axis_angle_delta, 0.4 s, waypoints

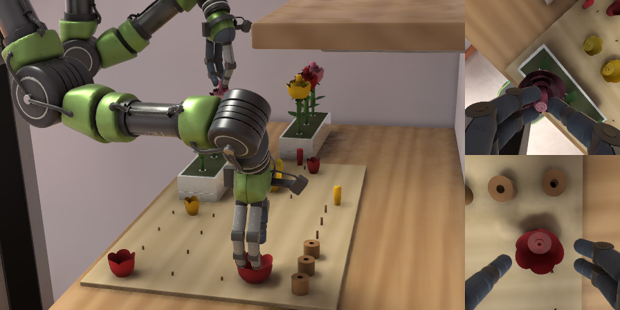R 572 -278 70, -1 0 -100, -1 -100 0, 66, tips 0 -42 146, 12 41 146, -12 41 146. L 380 239 224, 0 0 -100, 69 -73 0, 6, tips 0 13 146, 12 -10 147, -12 -10 147. Base. Camera 797 -1203 546, -25 91 -32, 97 25 -4

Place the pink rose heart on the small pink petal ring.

right position: 0.0 0.0 0.0; gripper: 6.6; index: 0.0 0.0 0.0; middle: 0.0 0.0 0.0
left position: 0.0 0.0 -0.5; rotation: 0.96 -0.27 0.02 0.5; gripper: 0.0; thumb: 0.0 -0.5 -0.2; index: 0.0 0.2 -0.1; middle: 0.0 0.4 -0.1
base: 0.0 0.0 0.0
